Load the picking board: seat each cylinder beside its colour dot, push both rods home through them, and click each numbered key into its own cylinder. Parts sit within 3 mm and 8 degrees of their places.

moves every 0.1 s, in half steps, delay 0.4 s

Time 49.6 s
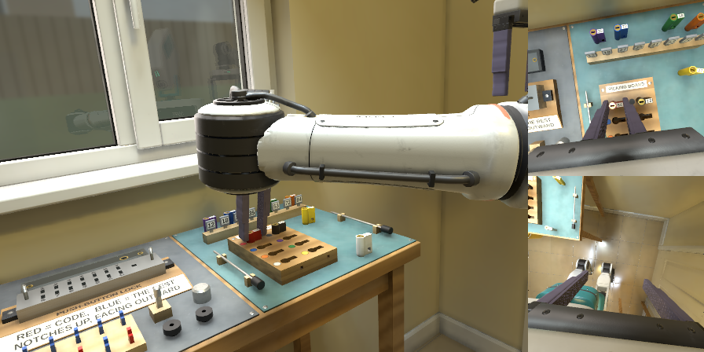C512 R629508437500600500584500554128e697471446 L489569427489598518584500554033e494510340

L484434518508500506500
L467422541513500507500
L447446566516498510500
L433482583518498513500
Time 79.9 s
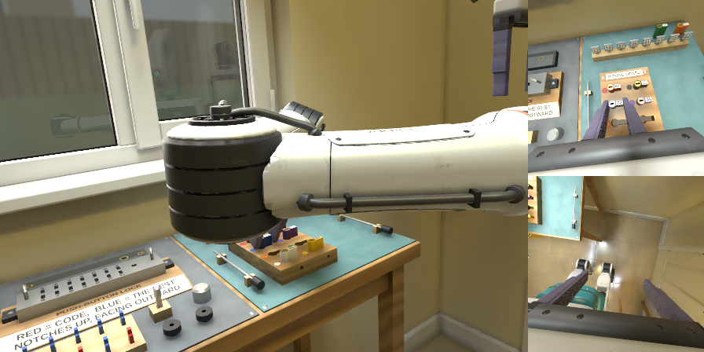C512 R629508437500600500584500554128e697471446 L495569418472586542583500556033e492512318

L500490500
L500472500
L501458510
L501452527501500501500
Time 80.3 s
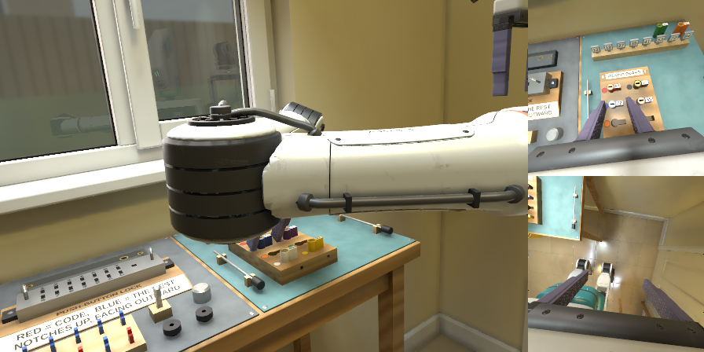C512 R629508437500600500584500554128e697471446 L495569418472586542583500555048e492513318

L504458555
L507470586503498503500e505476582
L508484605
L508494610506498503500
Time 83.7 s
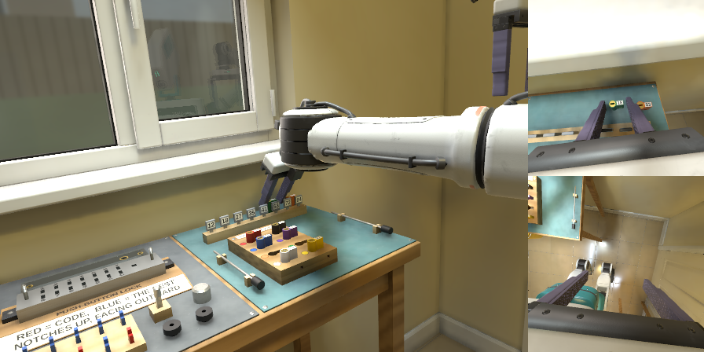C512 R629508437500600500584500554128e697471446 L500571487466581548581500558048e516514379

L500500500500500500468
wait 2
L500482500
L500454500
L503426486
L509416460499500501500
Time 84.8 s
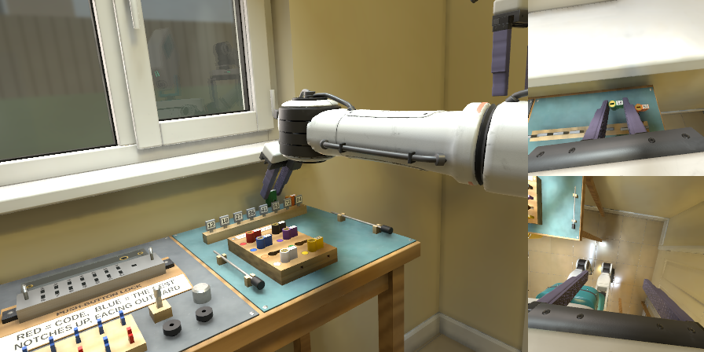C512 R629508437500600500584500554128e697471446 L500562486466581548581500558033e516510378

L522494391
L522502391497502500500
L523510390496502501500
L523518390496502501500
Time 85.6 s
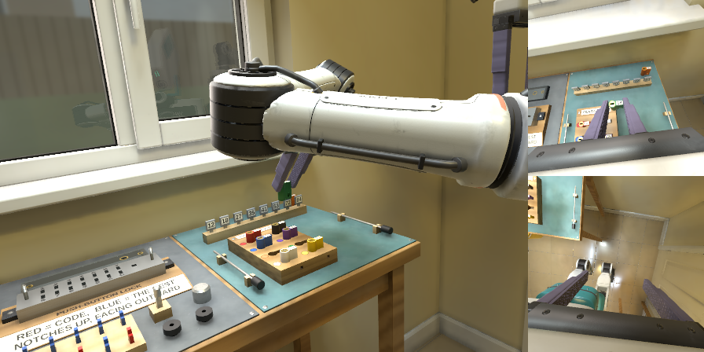C512 R629508437500600500584500554128e697471446 L509550441464580548583503556033e495503341

L506540472
L504520490
hold
L500498500
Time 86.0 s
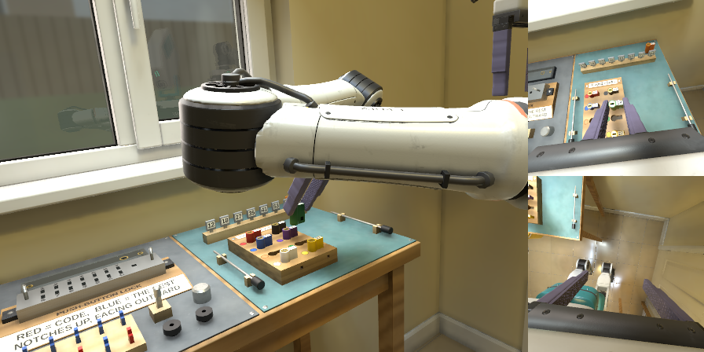C512 R629508437500600500584500554128e697471446 L513557423465580548584504555033e493507329

hold
hold
hold
hold
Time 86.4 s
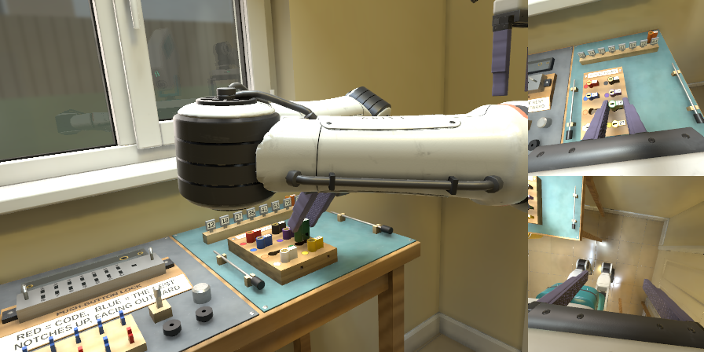C512 R629508437500600500584500554128e697471446 L514562419465581547583504555033e492509327

hold
L501502499e500492497
L501506499
L501524499
L500540500
L500532500503500497500
L499514499506498494500
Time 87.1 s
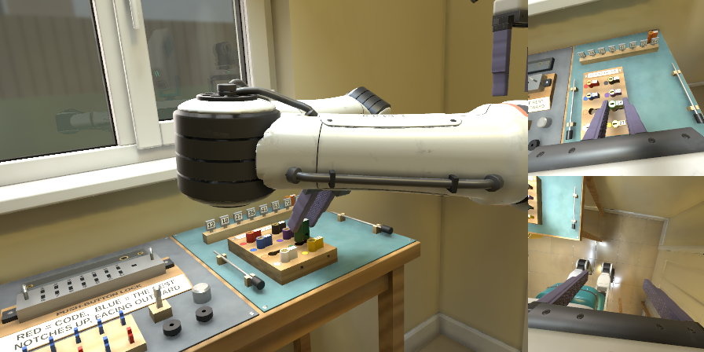C512 R629508437500600500584500554128e697471446 L514563419465581547583504555033e492508327

L499502499506500494500
L499502499500500497500
hold
hold
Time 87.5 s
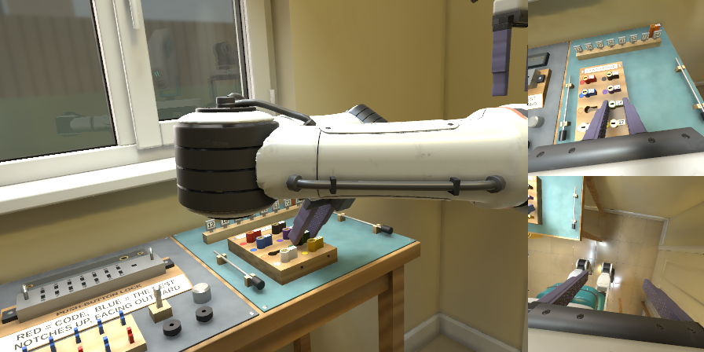C512 R629508437500600500584500554128e697471446 L514569419466580549583501556033e492511325

L500502500500500500515
hold
hold
hold
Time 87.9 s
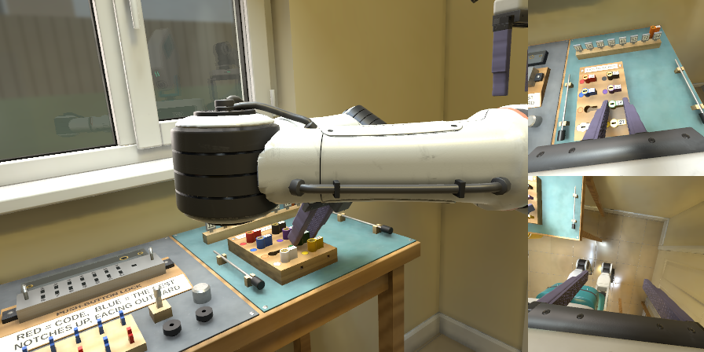C512 R629508437500600500584500554128e697471446 L513569419467581549583500556033e492512324

L500496500
L500480500
L501462507
L500450537
L500448571
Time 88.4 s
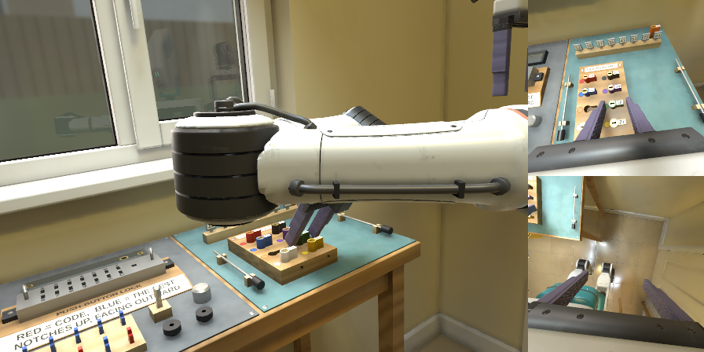C512 R629508437500600500584500554128e697471446 L513569419467581549583500556048e492512324

L501464595
L501482606
L500494610
L501502612
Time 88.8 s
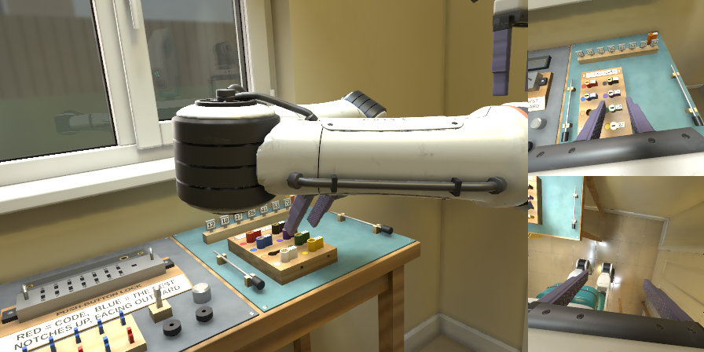C512 R629508437500600500584500554128e697471446 L513561424467581549583500555048e493507332

L501508612
L501510612e542502582
L501512612e549502581
L500516610
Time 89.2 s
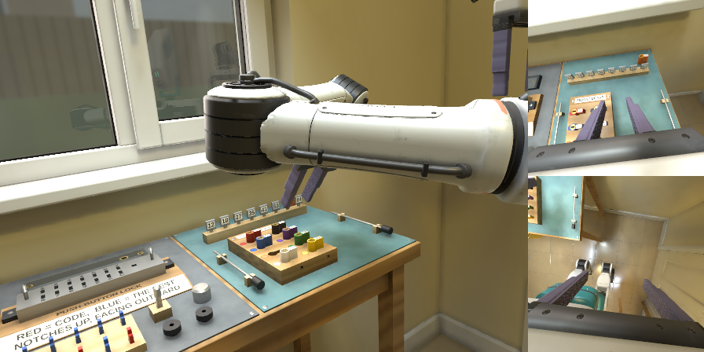C512 R629508437500600500584500554128e697471446 L513557444467581548583501556048e497506347

L500520610
L500522605
L500520579
L498518549
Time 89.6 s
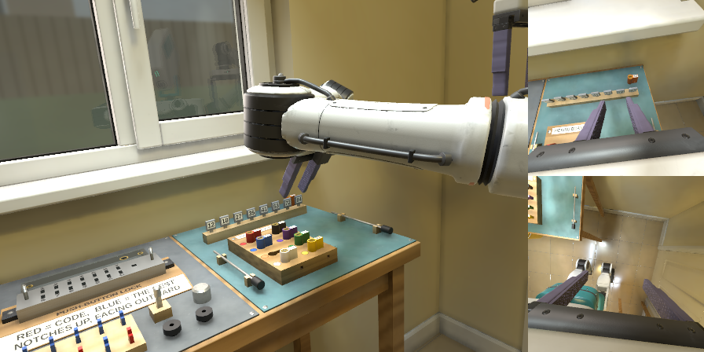C512 R629508437500600500584500554128e697471446 L514559469467581548583500556048e506506367

L497510523
L499504507
hold
hold
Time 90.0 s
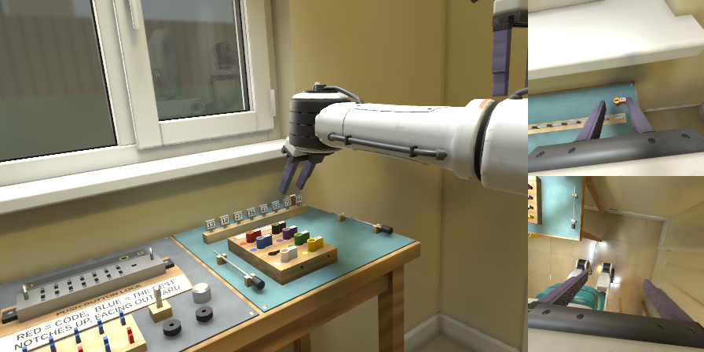C512 R629508437500600500584500554128e697471446 L514563490467581548583501556048e522510384

hold
hold
hold
L499506501500504500500
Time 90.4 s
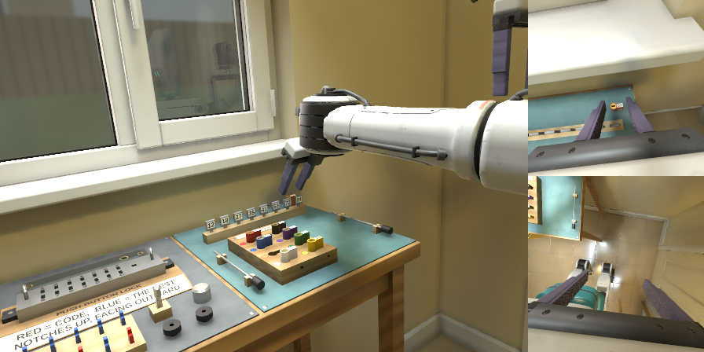C512 R629508437500600500584500554128e697471446 L514564493467581549583500556048e524511386

L497514503500506500500
L499528501
L500538500500502500500
L500528500
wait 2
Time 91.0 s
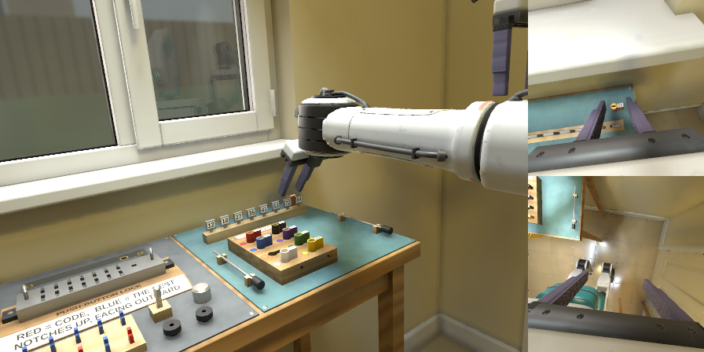C512 R629508437500600500584500554128e697471446 L513566493468581550584500554048e524512385

hold
L500500500500500500460
L500500500500500500460
L500500500500500500460
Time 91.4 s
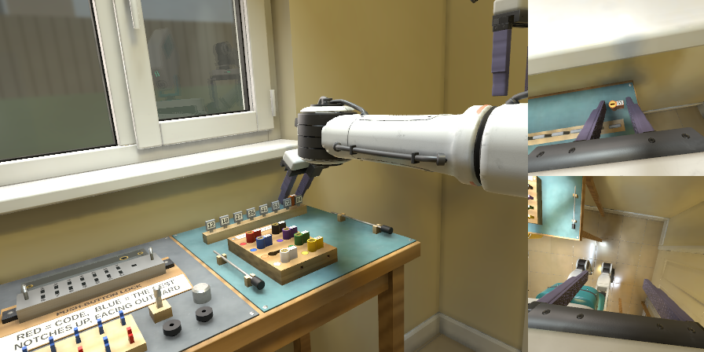C512 R629508437500600500584500554128e697471446 L513571493468581550585500553048e523514385

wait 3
L500500500500500500466
hold
L500476500
L500432500
L499408482
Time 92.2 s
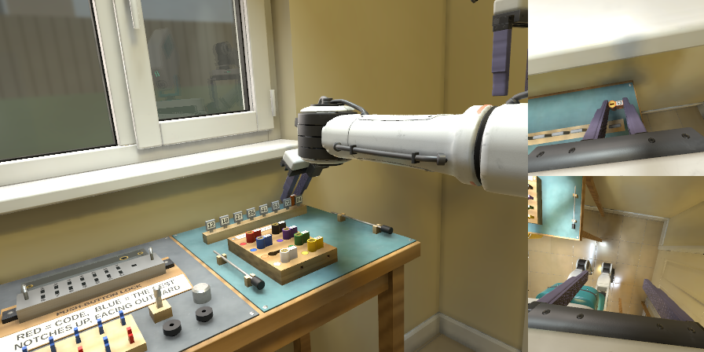C512 R629508437500600500584500554128e697471446 L513571493468581550585500553033e523514385

L493418448
L483442418
L482464400
L482482391497498500500
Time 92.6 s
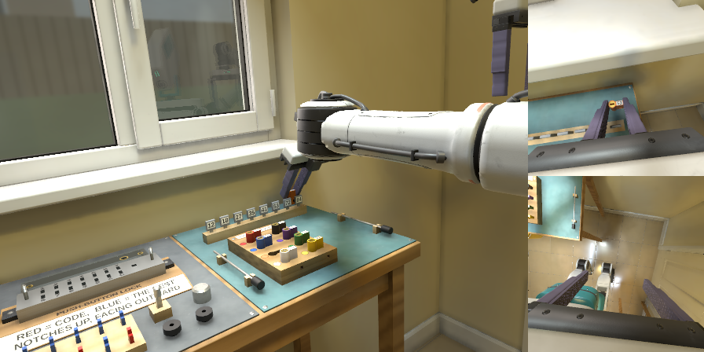C512 R629508437500600500584500554128e697471446 L513562493469581550585500553033e522508384

L482492388
L482496388497498500500
L482500388499498501500
L482506388497498503500
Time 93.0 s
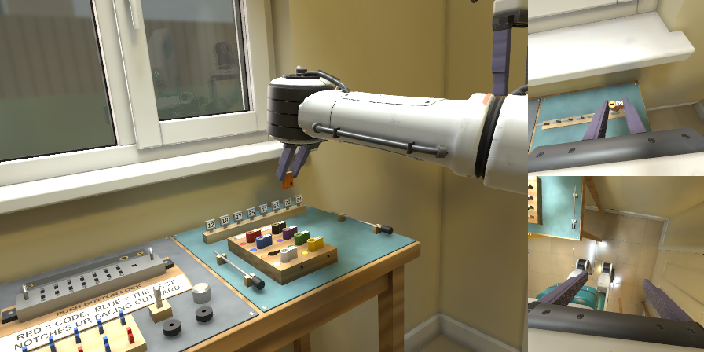C512 R629508437500600500584500554128e697471446 L511551477468580551585500553033e510503372

L479510388
L481514390497498500500
L481518390
L482526391499498501500
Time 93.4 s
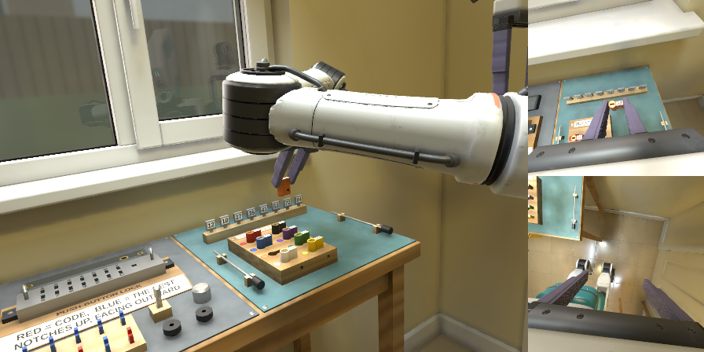C512 R629508437500600500584500554128e697471446 L507550450466580550584502554033e497503346

L483538395
L486544415
L492544446497498500500
L497532475
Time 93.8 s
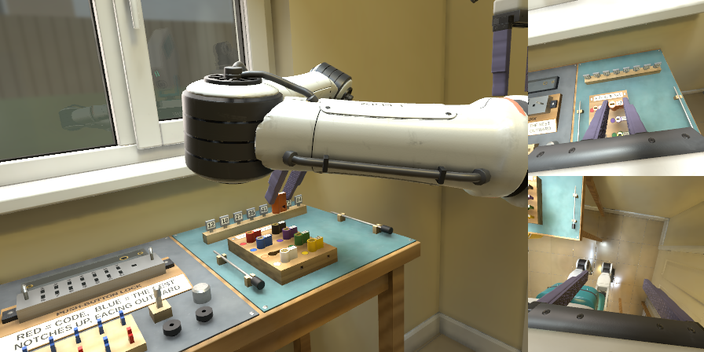C512 R629508437500600500584500554128e697471446 L503553426465580549584503555033e493507324

L500514492
hold
L500500500
hold
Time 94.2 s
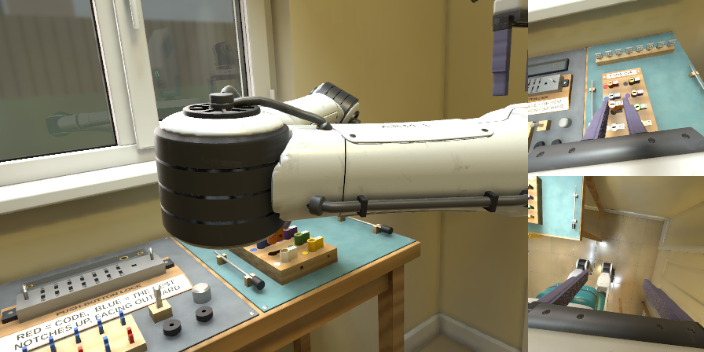C512 R629508437500600500584500554128e697471446 L500561411465580548583504555033e493511311

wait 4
L500500500500504500500
L500504500
L499524499500502500500
L500540500
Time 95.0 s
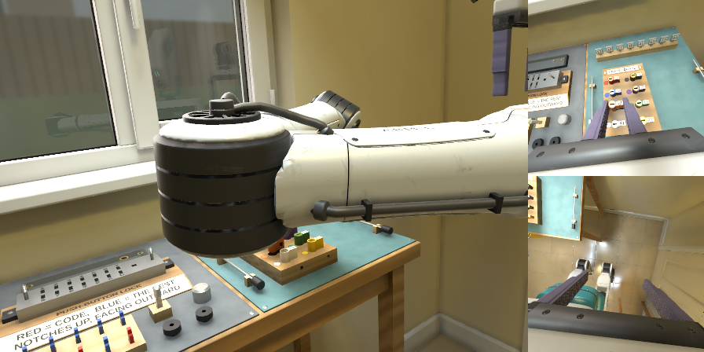C512 R629508437500600500584500554128e697471446 L500563410464581547583504556033e493511310

L500532500503502497500
L499514499506500494500
L499502499506500494500
hold
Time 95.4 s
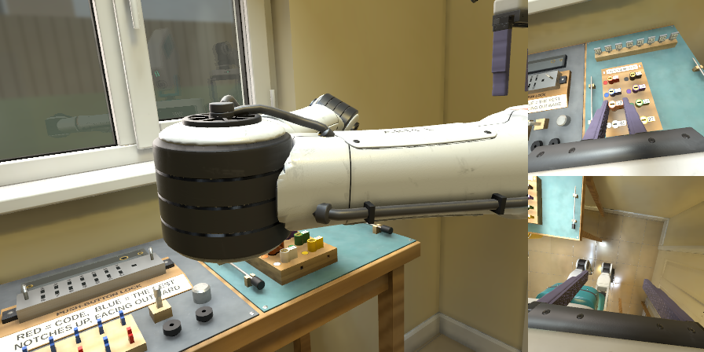C512 R629508437500600500584500554128e697471446 L500565410465581548584504554033e493512309

hold
L500502500497500500510
L500502500499500499506
hold
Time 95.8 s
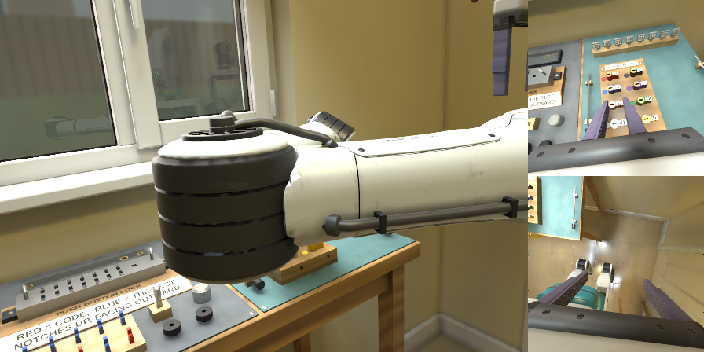C512 R629508437500600500584500554128e697471446 L500569410468580551585500553033e494514306

hold
L500496500
L499476499493500496500
L497450494484500490500
